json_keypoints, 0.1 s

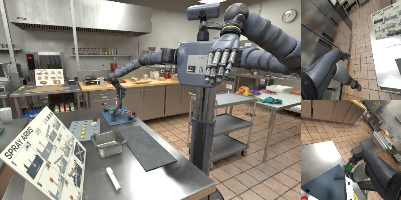R 112 -693 1029, 0 0 -100, -100 -6 0, 17, tips 15 30 124, 24 63 125, 5 61 124, -10 42 56, -22 42 51. L 563 238 1328, 0 0 -100, -100 0 0, 96, tips 15 12 123, 21 -106 124, 4 -106 125, -13 -107 122, -28 -104 102. Base. Camera 1100 383 1392, -77 -58 -26, -60 80 1
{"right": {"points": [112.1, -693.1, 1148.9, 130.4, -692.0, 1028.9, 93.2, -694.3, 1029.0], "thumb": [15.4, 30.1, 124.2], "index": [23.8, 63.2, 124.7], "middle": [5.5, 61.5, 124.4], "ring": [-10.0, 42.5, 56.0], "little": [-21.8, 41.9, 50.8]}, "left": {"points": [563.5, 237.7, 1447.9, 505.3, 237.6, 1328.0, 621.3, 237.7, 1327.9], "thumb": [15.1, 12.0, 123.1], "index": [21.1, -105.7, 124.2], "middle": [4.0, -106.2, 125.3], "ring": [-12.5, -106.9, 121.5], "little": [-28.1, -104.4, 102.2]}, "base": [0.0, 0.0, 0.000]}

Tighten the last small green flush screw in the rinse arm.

{"right": {"points": [111.8, -693.6, 1149.3, 122.7, -692.8, 1029.3, 100.2, -694.4, 1029.3], "thumb": [15.9, 34.1, 123.2], "index": [23.3, 60.7, 124.2], "middle": [5.5, 60.0, 123.9], "ring": [-10.2, 42.8, 55.9], "little": [-21.1, 41.1, 51.4]}, "left": {"points": [563.4, 237.4, 1448.1, 505.3, 237.3, 1328.1, 621.3, 237.4, 1328.0]}, "base": [-0.2, 0.0, 0.000]}
